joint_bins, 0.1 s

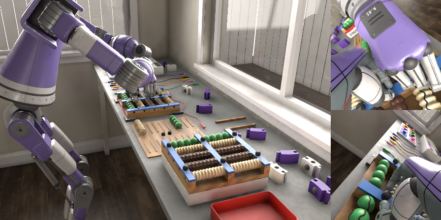R joints 71 30 -85 103 68 -44 -24, 358 57 42, 1 7 -100, 0 100 7, 10, tips 18 28 107, 18 64 108, 6 43 74, -10 40 66. L joints 69 39 -71 94 84 -54 -48, 431 55 55, 1 -1 -100, -1 100 -1, 2, tips 17 -36 124, 21 -54 124, 4 -52 123, -12 -50 122. Torso joints 467. Base. Camera 35 -1387 611, 30 87 -39, 95 -32 -1

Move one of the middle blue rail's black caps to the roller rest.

128 128 128 128 128 128 128 17 128 129 128 128 127 128 128 128 128 128 128 128 128 128 128 128 128 128 128 0 129 124 126 128 130 127 128 130 128 128 128 128 128 128 128 128
